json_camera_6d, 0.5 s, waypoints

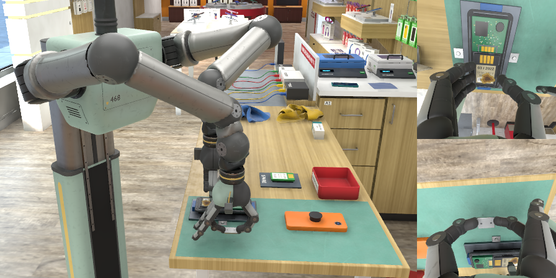R 55 232 1080, -1 93 36, -100 -2 5, 25, tips 0 -23 130, 23 86 142, 0 19 132, -23 86 142. L 14 149 1219, 0 93 37, -6 36 -93, 40, tips 0 30 145, 23 -28 146, 0 -28 146, -23 -28 146. Base. Camera 651, 0 -93 -37
{"right": {"position": [0.055, 0.232, 1.080], "rotation": [-0.051, 0.362, -0.931, -0.999, -0.024, 0.045], "gripper": 0.025, "thumb": [0.000, -0.023, 0.130], "index": [0.023, 0.086, 0.142], "middle": [0.000, 0.019, 0.132], "ring": [-0.023, 0.086, 0.142]}, "left": {"position": [0.014, 0.149, 1.219], "rotation": [0.998, 0.022, -0.053, -0.057, 0.365, -0.929], "gripper": 0.040, "thumb": [0.000, 0.030, 0.145], "index": [0.023, -0.028, 0.146], "middle": [0.000, -0.028, 0.146], "ring": [-0.023, -0.028, 0.146]}, "base": [0.000, 0.000, 0.000]}

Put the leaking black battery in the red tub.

{"right": {"position": [0.055, 0.232, 1.080], "rotation": [-0.051, 0.362, -0.931, -0.999, -0.025, 0.045], "gripper": 0.010, "thumb": [0.000, -0.018, 0.127], "index": [0.023, 0.090, 0.138], "middle": [0.000, 0.012, 0.128], "ring": [-0.023, 0.090, 0.138]}, "left": {"position": [0.015, 0.166, 1.229], "rotation": [0.998, 0.025, -0.061, -0.066, 0.365, -0.929], "gripper": 0.040, "thumb": [0.000, 0.030, 0.145], "index": [0.023, -0.028, 0.146], "middle": [0.000, -0.028, 0.147], "ring": [-0.023, -0.028, 0.146]}, "base": [0.000, 0.000, 0.000]}
